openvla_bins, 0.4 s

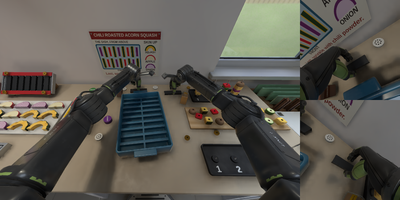R 161 -69 763, 1 72 69, -5 -69 72, 40, tips 15 19 125, 24 74 125, 6 74 125, -10 40 66, -21 39 60. L -82 -85 782, 0 72 69, 8 69 -72, 40, tips 15 -19 125, 24 -74 125, 7 -74 125, -10 -41 66, -21 -38 59. Base. Head 0 44. Camera 514, 0 -72 -70

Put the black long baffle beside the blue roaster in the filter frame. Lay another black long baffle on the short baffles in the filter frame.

128 134 133 128 128 128 65 128 131 128 128 125 128 128 124 128 128 128 128 128 128 128 128 133 133 128 128 128 37 128 124 128 128 131 128 128 132 128 128 128 128 128 128 128 128 128 128 128 128
